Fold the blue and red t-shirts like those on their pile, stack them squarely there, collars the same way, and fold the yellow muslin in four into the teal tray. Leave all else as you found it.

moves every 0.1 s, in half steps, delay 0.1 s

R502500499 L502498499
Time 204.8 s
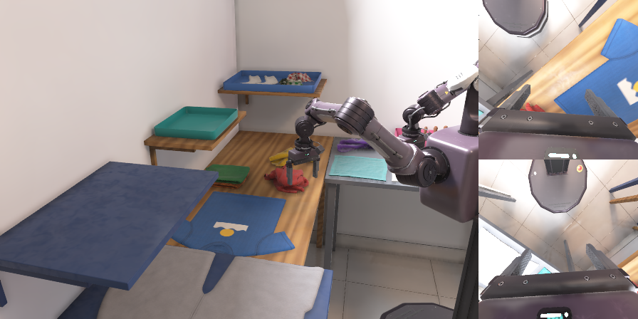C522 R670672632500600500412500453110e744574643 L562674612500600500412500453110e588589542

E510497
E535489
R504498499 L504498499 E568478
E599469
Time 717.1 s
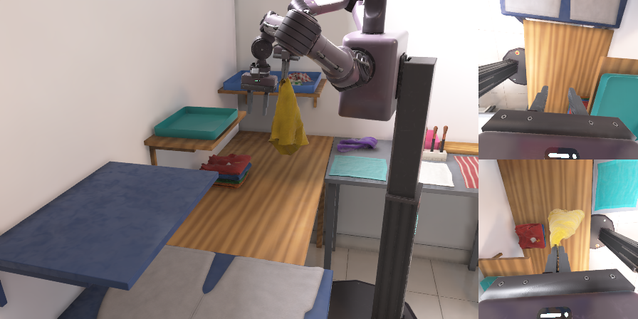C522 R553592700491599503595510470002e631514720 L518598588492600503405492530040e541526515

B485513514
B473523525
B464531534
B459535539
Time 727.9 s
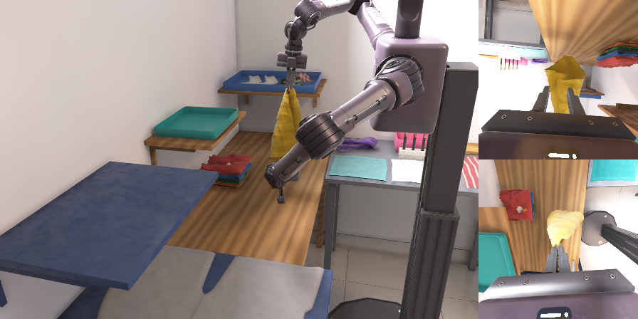C522 R552592651490600502597510477002e625514686 L547656601529529591405500530034e551582483

R502498499497526499500 L499498503504500499500
R502498499497524499500 L499498503504500499500
R502500499498524501500 L499498503504500499500
R502500499498524501500 L497496503504500499500
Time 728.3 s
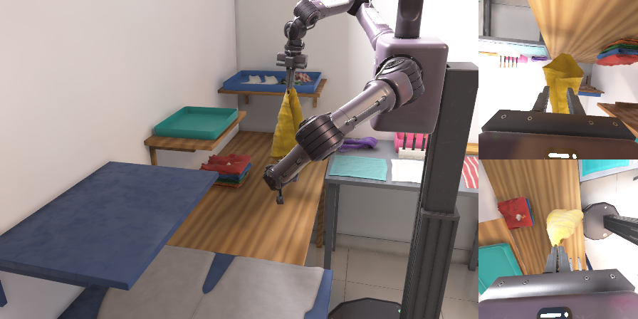C522 R552592652491600502591509459002e624515686 L546656601529526592405500530034e551584484

R504498499497524499500e494494494 L499496503504500499500
R504498499497524499500e496486489 L499496503504500499500
R502498499500526500500e498484488 L499498503504500499500
R502498499500524500500 L499498503504500499500
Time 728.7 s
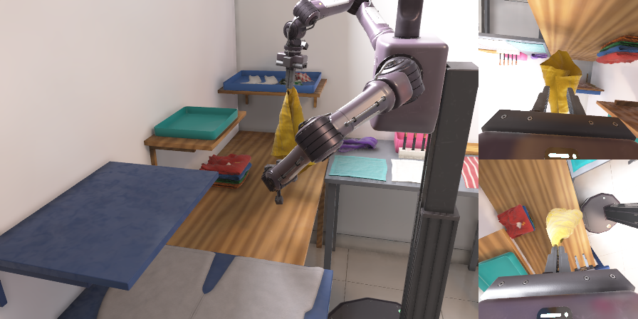C522 R552592652492600502582507443002e624514685 L545655602530523593405500531034e551585484

R504498499498524501500 L499498503504500499500
R504500501498524501500 L497498503504500499500
R503500501497524499500 L499498504504500499500
R502498499497524499500e492498494 L499496504504500499500
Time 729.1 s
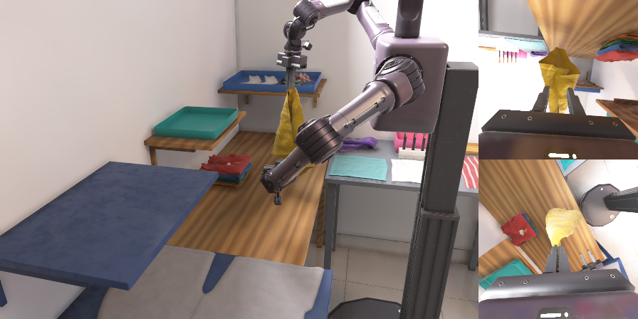C522 R552592652493600502570507429002e624513685 L544655603530520593405501531034e551586485

R502498499498524501500 L499496503504500499500
R504498499498524501500 L498496501504500501500
R504498499497524499500 L499498503504500501500
R504498499499526498500 L499498503504500499500
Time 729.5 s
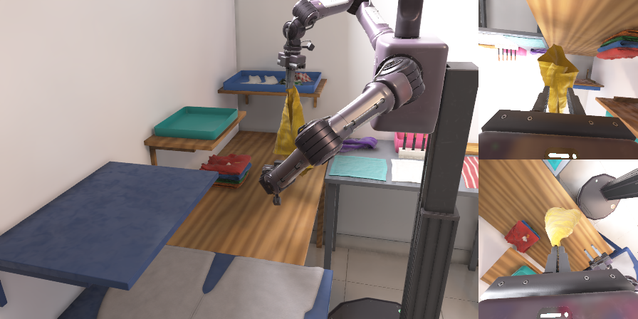C522 R552592652493600502555505417002e623514685 L543654604530517594405500531034e551587486

R502500499499524498500 L499498503504500499500
R502500499497524499500e495490489 L497498503504500499500
R504498499497524499500e500482485 L497496503504498499500
R504498499500524500500 L499496504504500499500
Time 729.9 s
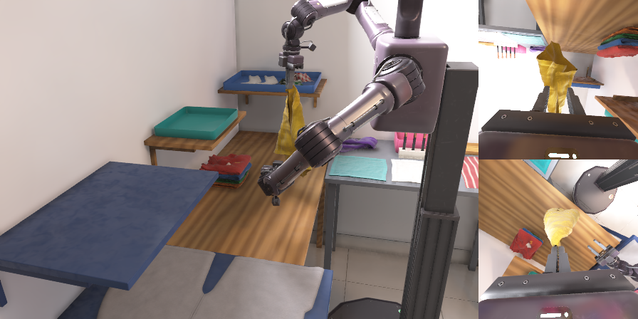C522 R552592652495600502539503408002e622513684 L542654604530514594405500531034e551589487

R504498499500524500500 L501498504504500499500
R502500499497524499500 L499498503504500499500
R502498499497524499500 L499498503504500499500
R503498501499526498500 L499496504504500499500
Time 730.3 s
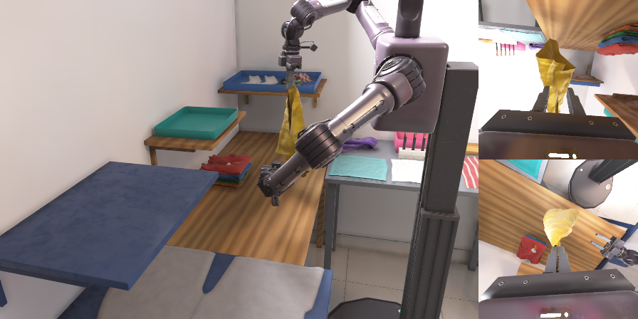C522 R552592651496600502521502402002e622512683 L542654605530511595405500531034e552590488

R504500501499526498500e492498494 L499496503504500499500
R504500499497524499500 L499498503504500499500
R504498499497524499500 L499498503504500499500
R502498499499524498500 L499498504504500499500
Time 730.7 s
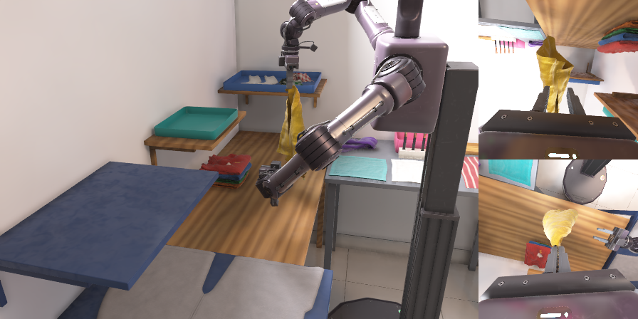C522 R552592652498600501503501400002e621512683 L541654606531508595405501531034e552592489

R502500499499524498500e493494490 L499498504504500499500
R502500499497524499500e500486485 L499498503504500499500
R504498499497522499500 L499496503
R504496499500518500500 L501496502502500499500
